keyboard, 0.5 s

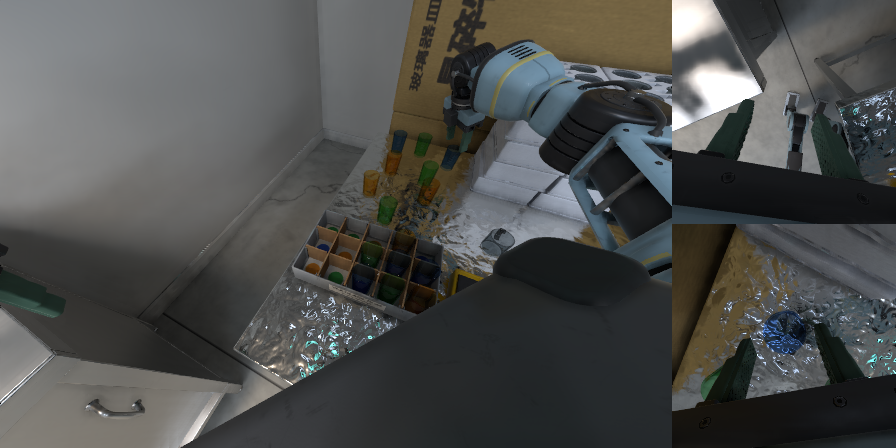R 365 378 615, 26 96 9, 27 2 -96, 57. L -355 257 69, -1 100 -1, 89 1 46, 57. Base. Head -26 52. Camera 478, 0 79 62, 100 0 0

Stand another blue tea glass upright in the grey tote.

R> d6 f27 w2
